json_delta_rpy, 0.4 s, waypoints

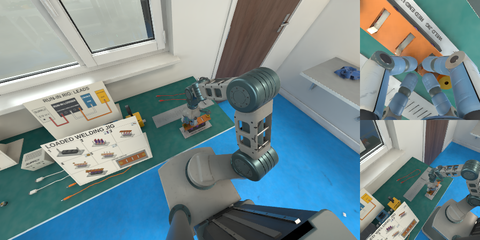R 369 -91 100, 0 0 -100, -5 100 0, 18, tips 0 -19 157, 19 0 157, 0 19 158, -18 0 157. Base. Head -23 57. Camera 4 136 773, 50 -21 -84, -39 -92 0

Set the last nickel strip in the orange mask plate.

{"arm": {"position": {"x": -5.2, "y": -16.5, "z": 38.0}, "grip": 0.43, "thumb": {"thumb_x": 0.0, "thumb_y": -28.4, "thumb_z": 0.0}, "index": {"index_x": 29.0, "index_y": 0.0, "index_z": 0.0}, "middle": {"middle_x": 0.0, "middle_y": 29.0, "middle_z": 0.1}, "ring": {"ring_x": -29.5, "ring_y": 0.0, "ring_z": 0.1}}, "base": {"forward": -0.4, "left": 0.0, "turn_left": 0.0}, "head": {"pan": 0.0, "tilt": -0.1}}
